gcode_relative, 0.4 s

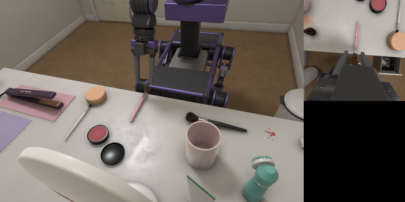R 506 -45 73, 34 0 -94, -1 -100 0, 40. Camera 967 204 512, -62 -31 -72, -34 93 -11

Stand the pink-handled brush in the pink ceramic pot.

G91 G1 X0.4 Y-2.7 Z-12.1
